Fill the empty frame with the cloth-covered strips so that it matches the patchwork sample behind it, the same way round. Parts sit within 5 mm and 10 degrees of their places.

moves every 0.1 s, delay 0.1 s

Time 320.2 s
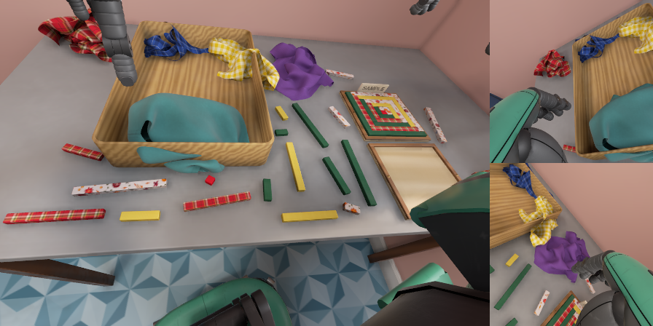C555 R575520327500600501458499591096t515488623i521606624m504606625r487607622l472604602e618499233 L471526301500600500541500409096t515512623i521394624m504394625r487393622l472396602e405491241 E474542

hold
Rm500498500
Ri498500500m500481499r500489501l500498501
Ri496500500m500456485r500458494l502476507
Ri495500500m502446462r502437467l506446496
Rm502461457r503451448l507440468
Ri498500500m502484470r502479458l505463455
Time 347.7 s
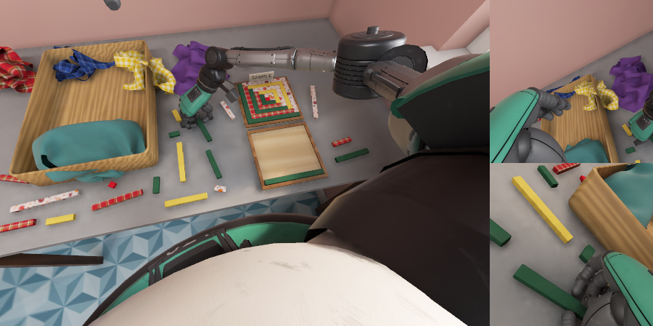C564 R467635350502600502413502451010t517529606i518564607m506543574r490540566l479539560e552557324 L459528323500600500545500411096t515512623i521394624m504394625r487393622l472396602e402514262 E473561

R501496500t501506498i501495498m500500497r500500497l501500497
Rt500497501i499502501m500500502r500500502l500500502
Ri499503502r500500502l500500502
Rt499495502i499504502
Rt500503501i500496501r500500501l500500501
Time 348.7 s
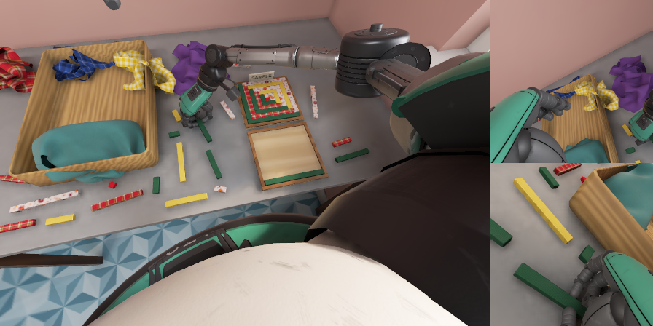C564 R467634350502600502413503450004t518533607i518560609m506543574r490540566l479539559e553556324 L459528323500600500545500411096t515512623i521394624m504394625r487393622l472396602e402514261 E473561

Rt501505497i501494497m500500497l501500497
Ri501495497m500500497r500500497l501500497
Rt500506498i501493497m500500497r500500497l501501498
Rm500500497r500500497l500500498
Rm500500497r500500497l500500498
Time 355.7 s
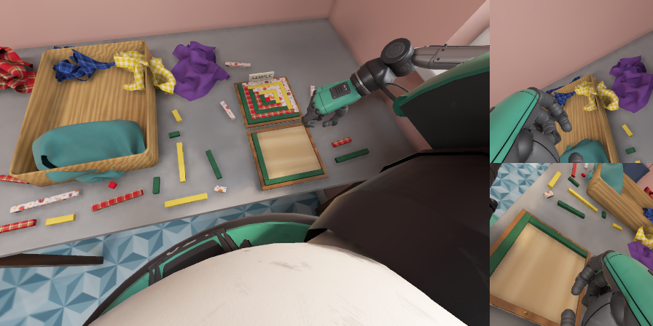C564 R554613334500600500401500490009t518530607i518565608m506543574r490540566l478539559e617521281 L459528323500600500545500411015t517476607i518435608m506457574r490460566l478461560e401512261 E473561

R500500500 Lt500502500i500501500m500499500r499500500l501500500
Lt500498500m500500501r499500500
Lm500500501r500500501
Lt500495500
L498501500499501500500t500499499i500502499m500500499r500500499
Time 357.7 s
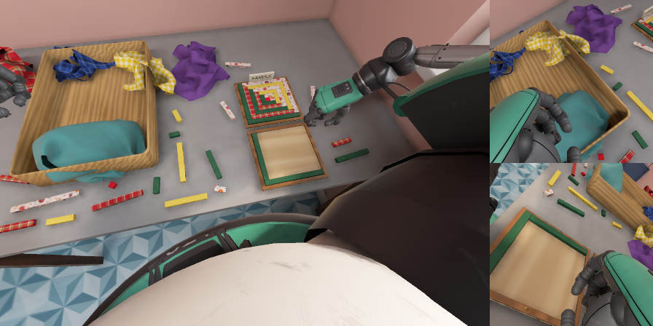C564 R555613335500600500401500490009t518530607i518565608m506543574r490540566l478539559e617521281 L403572303538588471498469405009t517470607i518436607m506457575r490460566l479461559e376529213 E473561

L443529458512494494500e506500442
L444526457512492498500e509496447
L447523456511491501500
L451518456509491503500
L456514458507491505500
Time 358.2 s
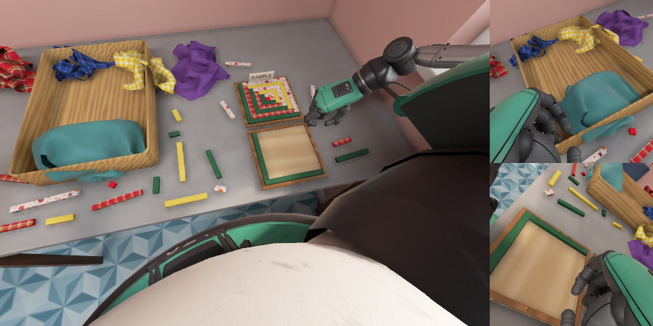C564 R555613335500600500401500490009t518530607i518565608m506543574r490540566l478539559e617521281 L375586283545589494509489401009t517470607i518436607m506457575r490460566l479461559e379528185 E473561

L463511463506492506500
L470509469504493506500
L478506476503495504500
L486503485502496503500
L494501493
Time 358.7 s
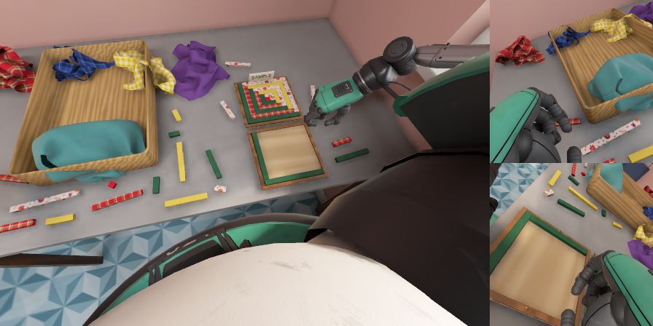C564 R555613335500600500401500490009t518530607i518565608m506543574r490540566l478539559e617521281 L358591267537593508522499402009t517470607i518436607m506457575r490460566l479461559e385524171 E473561

hold
hold
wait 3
L501500500
hold
hold
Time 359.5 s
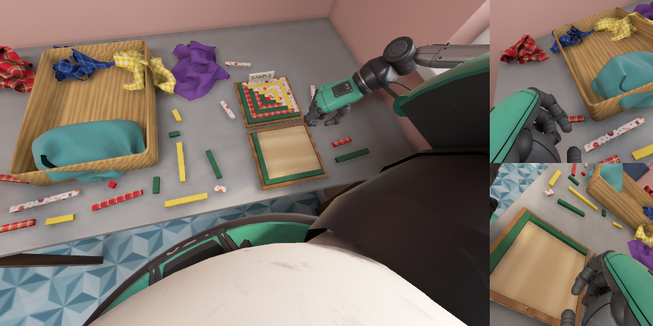C564 R555613335500600500401500490009t518530607i518565608m506543574r490540566l478539559e617521281 L358591266536593508523500403009t517470607i518436607m506457575r490460566l479461559e386524170 E473561

L499515501499500500500
L498532502499501499500
L498549503499501499500
L498557502
L499560501
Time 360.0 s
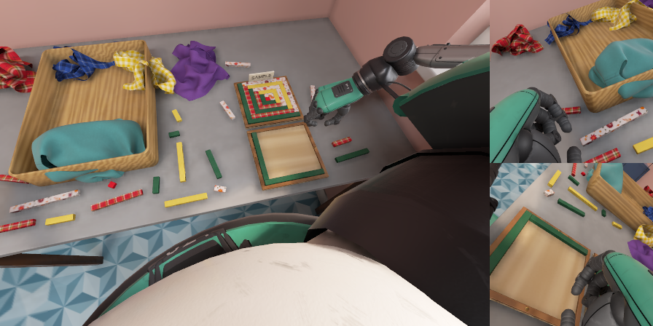C564 R555613335500600500401500490009t518530607i518565608m506543574r490540566l478539559e617521281 L357605267537593506522498402009t517470607i518436607m506457575r490460566l479461559e384526174 E473561

L500555500
L500544500
L500531500
L500517499
hold
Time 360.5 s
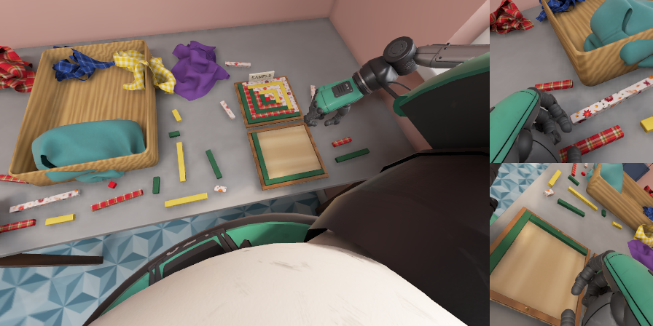C564 R555613335500600500401500490009t518530607i518565608m506543574r490540566l478539559e617521281 L357628267537593507522498402009t517470607i518436607m506457575r490460566l479461559e380534184 E473561

hold
L500499500499500500500
hold
hold
L502503495
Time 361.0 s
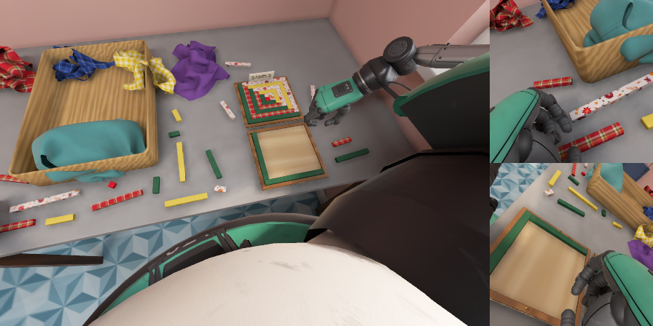C564 R555613335500600500401500490009t518530607i518565608m506543574r490540566l478539559e617521281 L357629267537593506522497402009t517470607i518436607m506457575r490460566l479461559e380535185 E473561

L503507490501500501500
L503510490
L501509496
L500507500
L500506501
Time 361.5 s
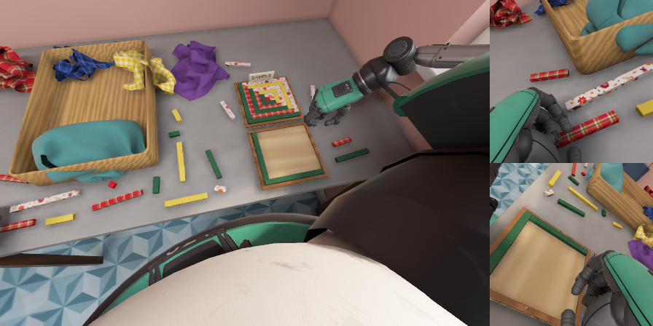C564 R555613335500600500401500490009t518530607i518565608m506543574r490540566l478539559e617521281 L358632264536593507522498402009t517470607i518436607m506457575r490460566l479461559e380535184 E473561

L500504500
hold
Li499499501
hold
Li499499502
L500498499499499499500
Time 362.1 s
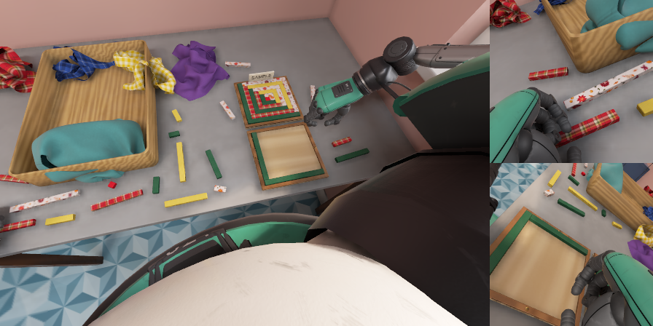C564 R555613335500600500401500490009t518530607i518565608m506543574r490540566l478539559e617521281 L358634264536593507522499402008t517470607i518437607m506457575r490460566l479461559e380536185 E473561

L500496500
L499497506
L498499511
L498502509i500500499
L499505504t501497500i501504499
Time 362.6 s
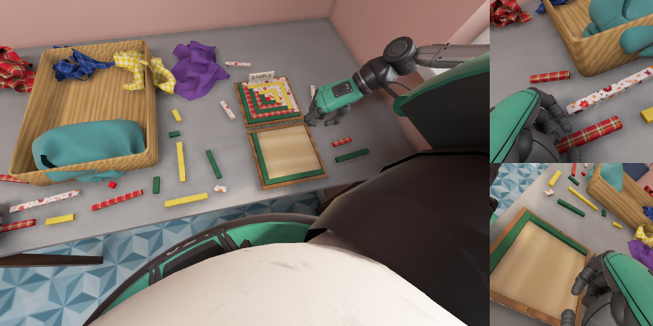C564 R555613335500600500401500490009t518530607i518565608m506543574r490540566l478539559e617521281 L357633267537593506523498403009t517470607i517436609m506457575r490460566l479461559e380536186 E473561

Lt500495499i501506499
L500502500t500495500
Li500505500
L500501500t500502499i500501499
Lt501499498i501504498m500500498r500499499l500500499
Lt501496497i501505497m500500497r500500497l500500497
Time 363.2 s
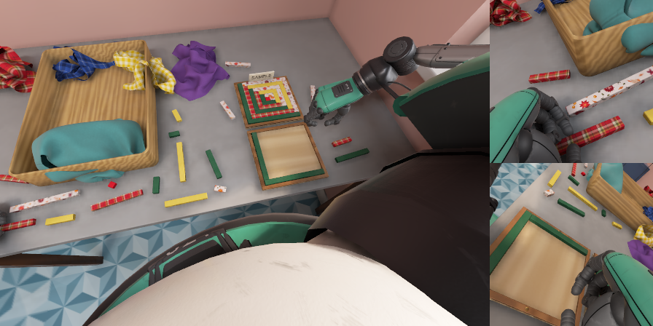C564 R555613335500600500401500490009t518530607i518565608m506543574r490540566l478539559e617521281 L357634267537593506523498403003t517467607i518441608m506457575r490460566l479461559e379537187 E473561

Lm500500497
Lt500493497i501506497m500500497r500500497l501500497
L500499500m500500497r500500497
L500496500i501507497m500500497r500500497l501499498
L501492500m500500497r500500497l500500498
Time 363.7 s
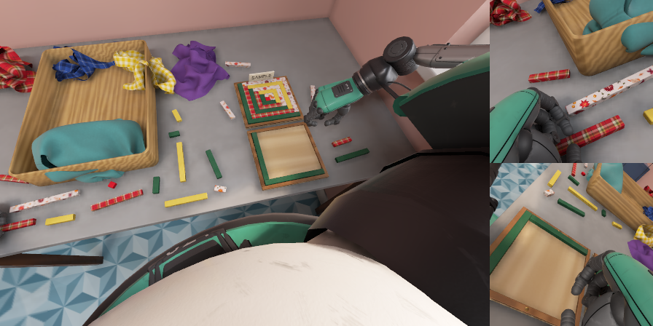C564 R555613335500600500401500490009t518530607i518565608m506543574r490540566l478539559e617521281 L357634267537593506523497403004t518467607i518441608m506457570r490460562l479461556e380537187 E473561

L506481501
L514471503m500500497r500499497l500500498
L531468507
L548474511m500500497l500499498
L559485514
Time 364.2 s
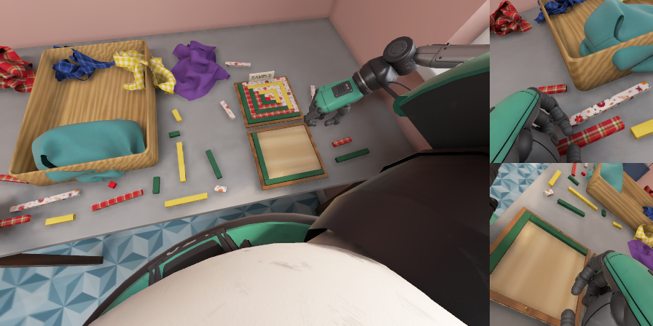C564 R555613335500600500401500490009t518530607i518565608m506543574r490540566l478539559e617521281 L363624269537593506523497403004t518467607i518441608m506457565r490459558l479460553e381532181 E473561

L562495515m500499498r499499499l500499499
L562500514
L561500514500501499500
L559499514m500499500r500498499l500499500
L558499514
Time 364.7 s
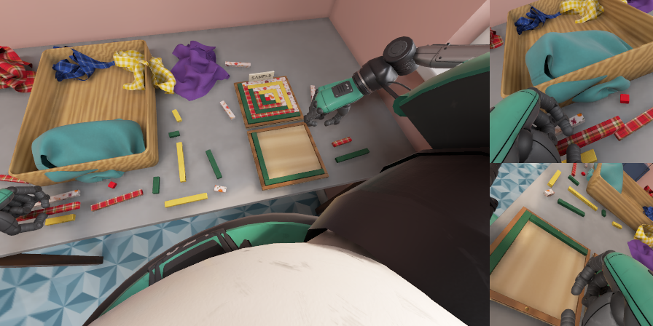C564 R555613335500600500401500490009t518530607i518565608m506543574r490540566l478539559e617521281 L394621275537593506522497403004t518467607i518441608m506456563r490459556l478459551e382530178 E473561

L559500514
L561500515e494515523
L562500515
L562499516501500500500
L563500515
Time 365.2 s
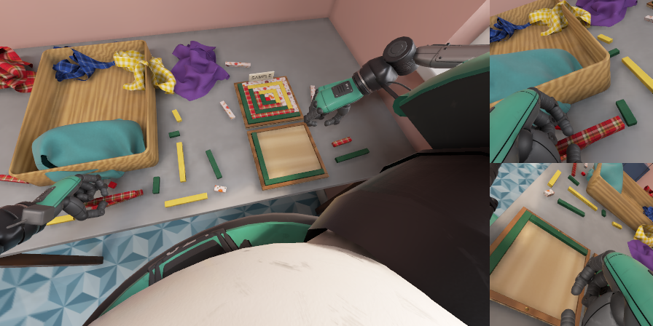C564 R555613335500600500401500490009t518530607i518565608m506543574r490540566l478539559e617521281 L425620283537593506522497402004t518467607i518441608m506455563r490457556l478458551e379537187 E473561

L563499515
L563499515e506536544
L563500515e512537548
L563500515e518538550
L563500514e525538550
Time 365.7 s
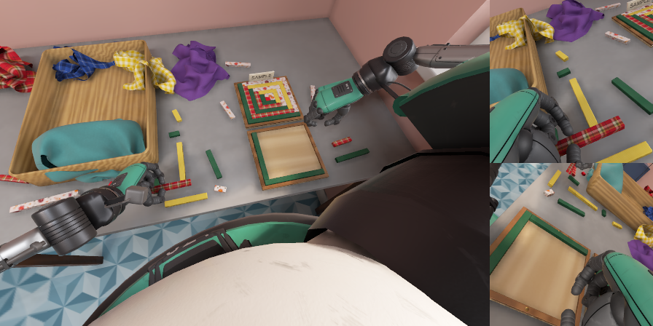C564 R555613335500600500401500490009t518530607i518565608m506543574r490540566l478539559e617521281 L457620290538592506522498402004t518467607i518441608m506455563r490457556l478458551e382554208 E473561

L563500514e532537549
L563499514e538534548
L563499514e543530546
L563500514501501500500e548527542
L563499514e551522539
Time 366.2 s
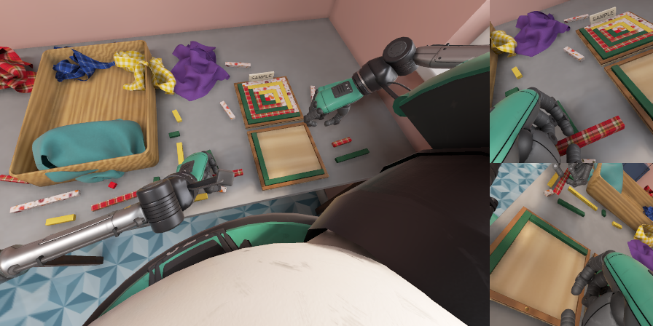C564 R555613335500600500401500490009t518530607i518565608m506543574r490540566l478539559e617521281 L489620297538592506522497402004t518467607i518441608m506455563r490457556l478458551e399572233 E473561

L563499514e555518535
L563499514e557514531
L563499515e559509527
L560503513e559509518
L555509512e559515501
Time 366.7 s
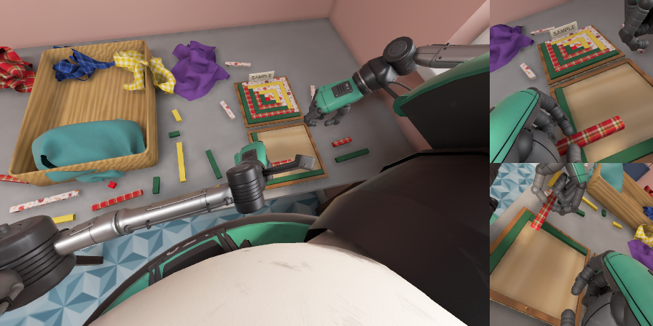C564 R555613335500600500401500490009t518530607i518565608m506543574r490540566l478539559e617521281 L522620305538592506521498402004t518467607i518441608m506455563r490457556l478458551e427580250 E473561

L541516509e548518488
L526519505500500499500e532513487
L511516502
L503508501
hold
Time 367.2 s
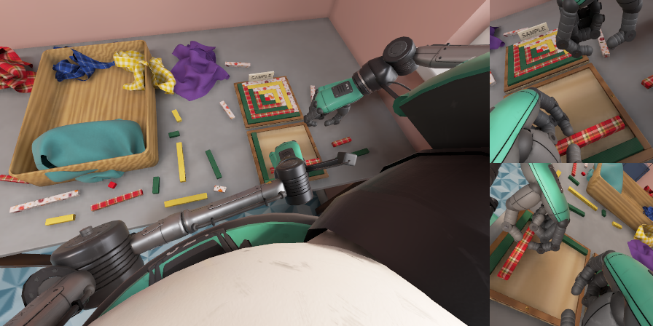C564 R555613335500600500401500490009t518530607i518565608m506543574r490540566l478539559e617521281 L540627309538592506521498402004t518467607i518441608m506455563r490457556l478458551e447586249 E473561

hold
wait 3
L499500500
hold
hold
L500504499500501501500
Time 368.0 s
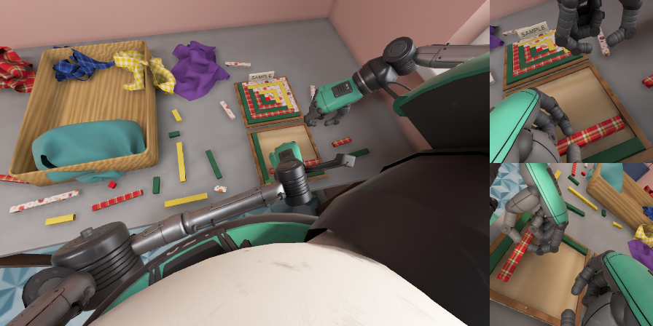C564 R555613335500600500401500490009t518530607i518565608m506543574r490540566l478539559e617521281 L540628309538592506521498402004t518467607i518441608m506455563r490457556l478458551e447586248 E473561

L500509498e502505493
L500510498e504507489
L499507498e503507489
L498503495
L497501492
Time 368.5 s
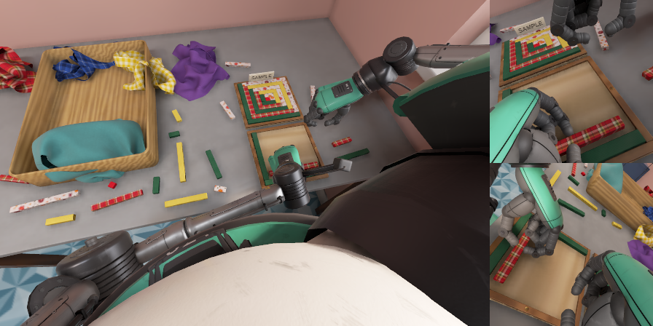C564 R555613335500600500401500490009t518530607i518565608m506543574r490540566l478539559e617521281 L540631308538593506520498402004t518467607i518441608m506455563r490457556l478458551e449588245 E473561

L498501494
L499503497
hold
L499503500
hold
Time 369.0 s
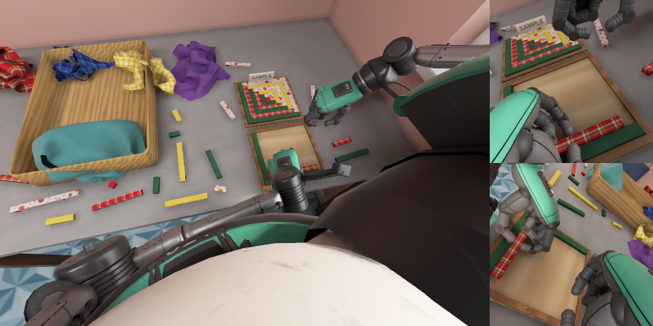C564 R555613335500600500401500490009t518530607i518565608m506543574r490540566l478539559e617521281 L540631306538592506520498402004t518467606i518441608m506455563r490457556l478458551e448589243 E473561

hold
L499501500t500497499i501504498
L499500500t499500500i500501500
Lt500501500i500499500
Lt500502500i500498500
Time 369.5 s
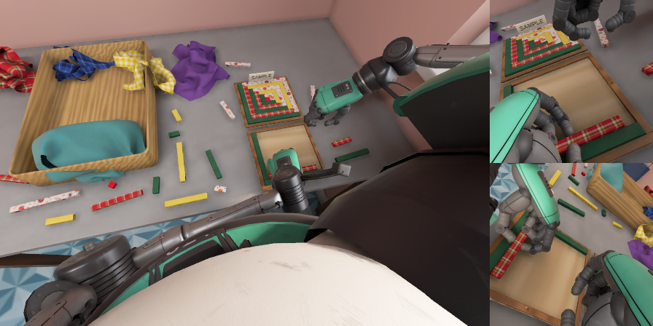C564 R555613335500600500401500490009t518530607i518565608m506543574r490540566l478539559e617521281 L539631306538592506520498402004t518467606i518441609m506455563r490457556l478458551e447589243 E473561

Lt500503501i500497500
Lt500504501i500497500
Lt500504501
Lt499503500
L500499500t499502500i499499500
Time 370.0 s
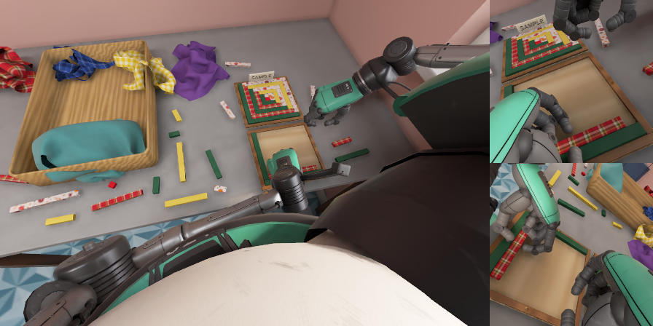C564 R555613335500600500401500490009t518530607i518565608m506543574r490540566l478539559e617521281 L539631306538592506520498402010t518471606i518437609m506455563r490457556l478458551e447589243 E473561

L500496499t499502500
L499491499
L495482499t500498500i500499499m500501504r500501502l500500502
L487474498500500501500m500502507r500502506l501502505
L471473495499499503500m500502508r500501504l501503504e477497501
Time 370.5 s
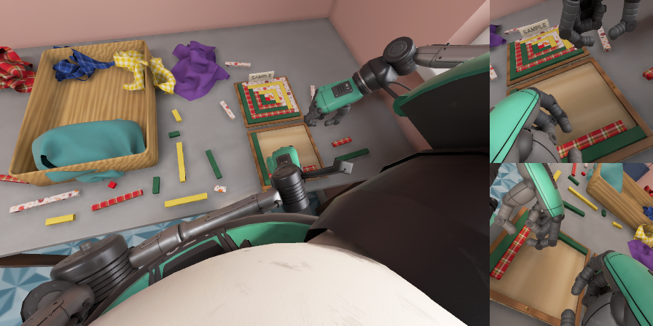C564 R555613335500600500401500490009t518530607i518565608m506543574r490540566l478539559e617521281 L538627306537593506520498402011t517472606i518436608m506456565r490458557l478458552e446589244 E473561

L456477492499498504500m500500506r500503504l501502504e466497497
L449486491499498505500m500500504r500502504l500500503e461497492
L450495491498499505500e462497488
L459500493498499504500i500501500l500500502e469497489
L471500495499499503500r500499502e478497492
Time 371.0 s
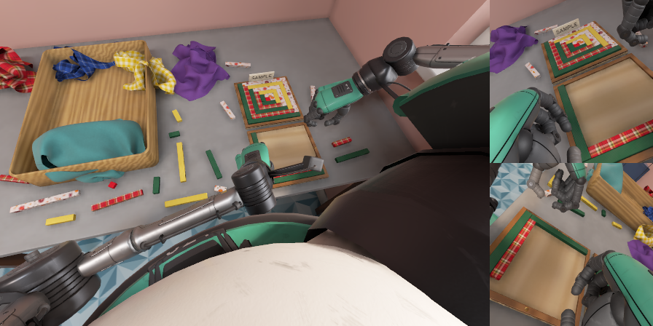C564 R555613335500600500401500490009t518530607i518565608m506543574r490540566l478539559e617521281 L516619302531595505523498403009t517470606i517435608m506457573r490461564l478460558e431588241 E473561

L485500497
Lm500499501l501500501
hold
hold
R500498500
R500494500e500492501 L500501500e500495498
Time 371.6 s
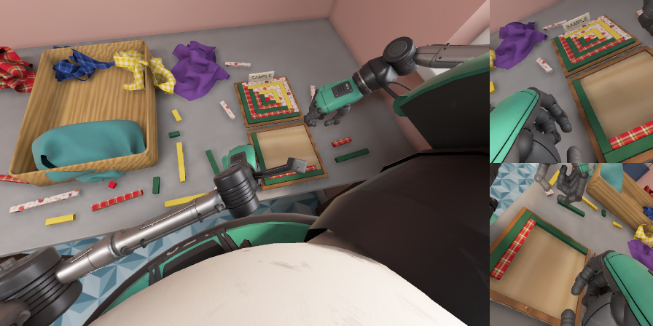C564 R555613335500600500401500490009t518530607i518565608m506543574r490540566l478539559e617521281 L510619301529596505523498403009t517470606i518436608m506456574r490460566l479461560e424587239 E473561

R500489500e499485502 Le500490496
R500485499e499480503 Le500485494
R500484499e499479503 Le501483493
R500482500e499479502 Le501481494
R500483500e500480502 L499500499e501481494
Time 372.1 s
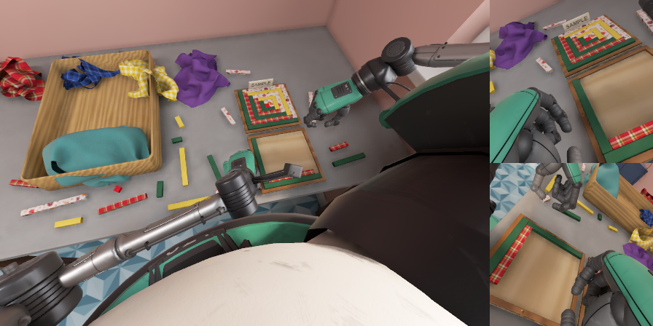C563 R554613336500600500401500490009t518530607i518565608m506543574r490540566l478539559e616521284 L509626303529596505523498403009t517470606i518436608m506456574r490460566l479461560e424589238 E473561

R500485500e500482502 Le501484495
R500489500e499485502 L500500500e501488496
R500493500e499490502 L500499500e501493498
L500499500
hold
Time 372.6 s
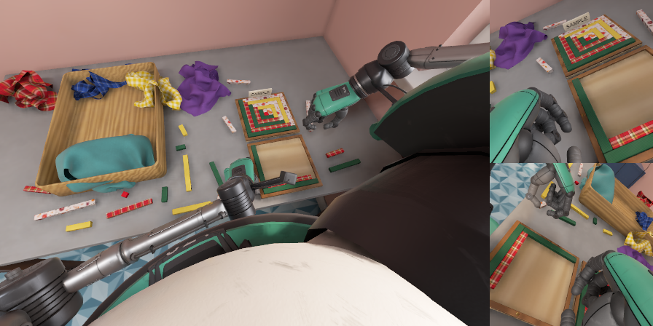C562 R553614338500600500401500490009t518530607i518565608m506543574r490540566l478539559e614519287 L508633304529596505523498403009t517470606i518436608m506456574r490460566l479461560e423589238 E473561

hold
hold
L484499497500499502500
L466499494499498504500
L448499491499498505500e464488483
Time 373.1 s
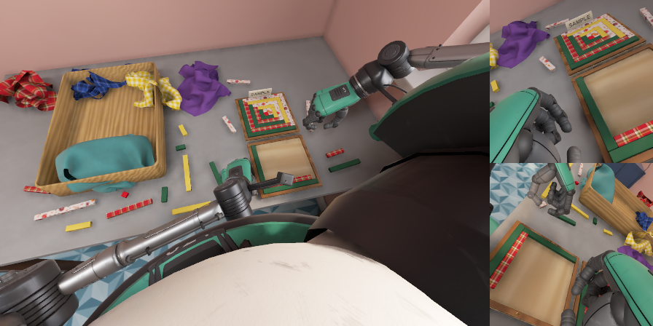C562 R553614338500600500401500490009t518530607i518565608m506543574r490540566l478539559e614519286 L504633303527596505524498403009t517470606i518436608m506456574r490460566l479461560e422588237 E473561

L440499489498498505500e458483479
L435500488498498506500e457480475
L435500488498498506500e459478473
L435499489498497507500e462476472
R500500500 L435499488498497506500e465473471
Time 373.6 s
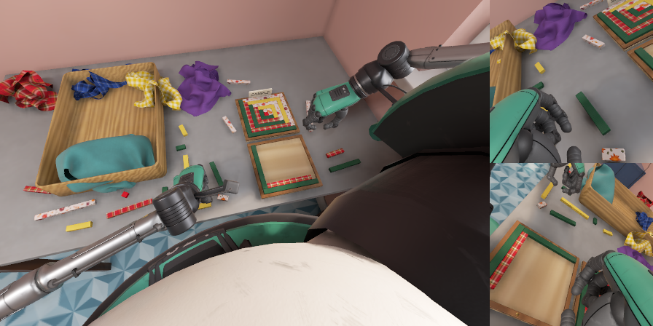C562 R553614338500600500401500490009t518530607i518565608m506543574r490540566l478539559e615519287 L473633298517598503528498404009t517470606i518436608m506456574r490460566l479461560e402580225 E473561

L435500488498497506500e468470470
L435500489498498506500
L435499489497498507500
L436501488497498506500
L441510489498498506500
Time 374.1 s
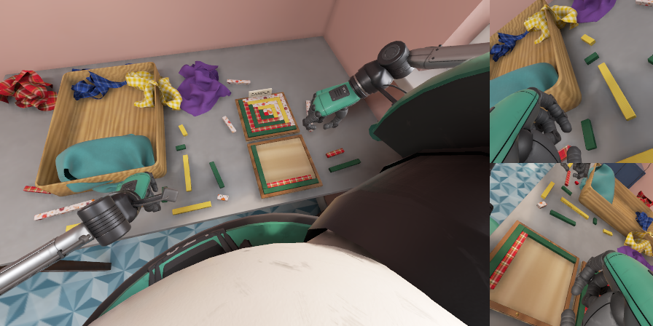C562 R553614338500600500401500490009t518530607i518565608m506543574r490540566l478539559e615519287 L439633292506600500533498406009t517470606i518436608m506456574r490460566l479461560e387565210 E473561

L449520490498498505500
L466525494499498503500
L481523497500499502500
L494515499e501502502
hold
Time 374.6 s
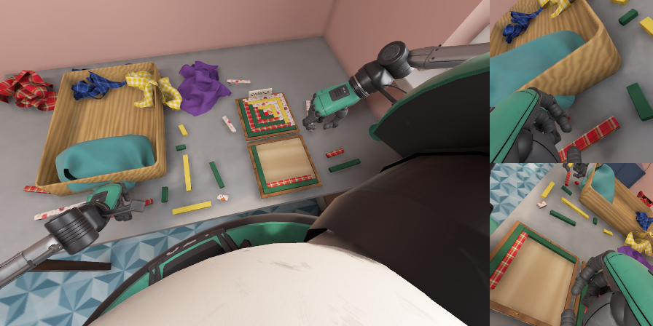C562 R553614338500600500401500490009t518530607i518565608m506543574r490540566l478539559e615519287 L420643288500600498535498406009t517470606i518436608m506456574r490460566l479461560e383559201 E473561

L500500500
hold
L500501500
L499506501500499499500
L499511502
L499511502
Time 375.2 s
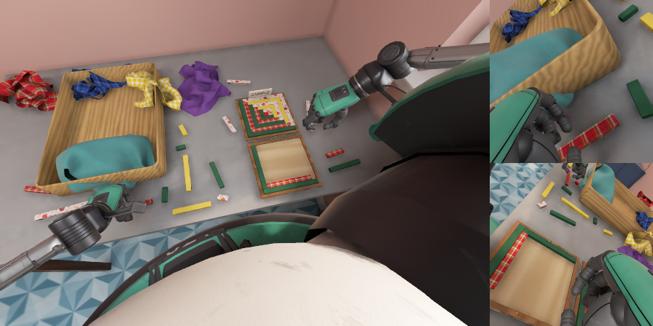C562 R553614338500600500401500490009t518530607i518565608m506543574r490540566l478539559e614519287 L420645288500600498536498407009t517470606i518436608m506456574r490460566l479461560e384559202 E473561

L500507501t500497500i500503500
L499504500t500495500i501505500
Li501505500
Li501505500
Lt500502499i500501499
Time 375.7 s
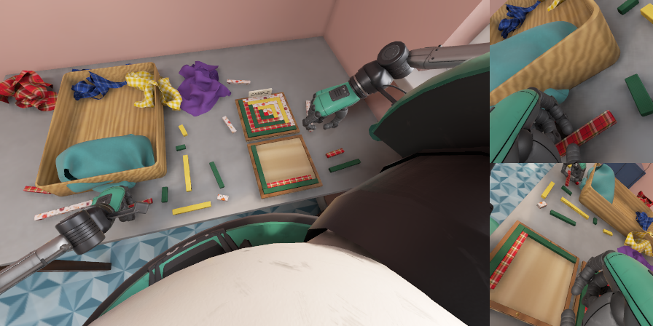C562 R553614338500600500401500490009t518530607i518565608m506543574r490540566l478539559e614519287 L419648289501600498536498407004t517467606i518440608m506456574r490460566l479461560e384561203 E473561

Lt500499498i500503498m500500499r500500499l500500499
Lt501496497i501504497m500500497r500500497l500500497
Lt501495498i501505498
Lt501494498i501506498m500500497r500500497l501500497
Li501507497m500500497r500500497
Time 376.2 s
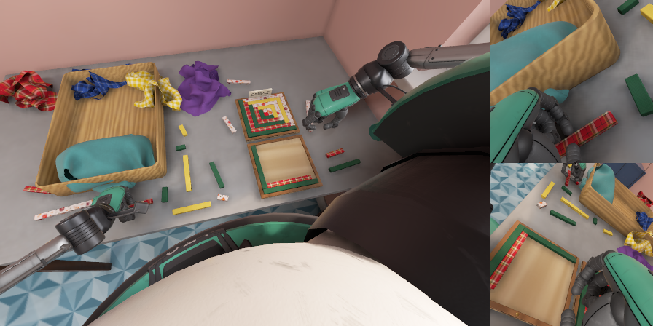C562 R553614338500600500401500490009t518530607i518565608m506543574r490540566l478539559e614519287 L419648289501600498536498407004t518467606i519441608m506456572r490460564l479461558e384561203 E473561

L500497500t500494497m500500497l501499498
L501492500m500500497r500500497l500500498
L507479503499503500500
L516469506499508500500m500500497r500499497l500500498
L535469513500518500500
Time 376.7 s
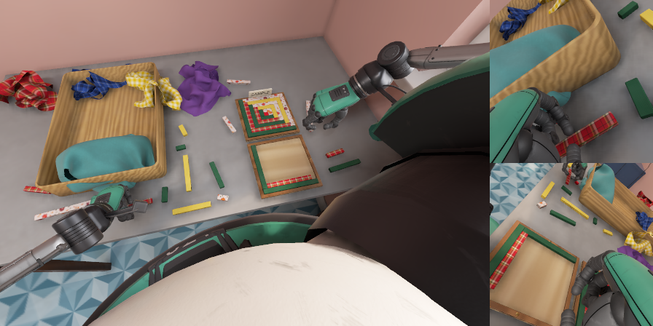C562 R553614338500600500401500490009t518530607i518565608m506543574r490540566l478539559e615519287 L421644289501600498535497406004t518467607i519441608m506456568r490460560l479460554e384560203 E473561

L552477518500526500500m500500497r500499498l500499498e501503525
L563487522500531499500e506510537
L565495524500533499500e510513543
L566500524500533499500m500499498r499499499l500499499e514513547
L567500524500533500500e518509552
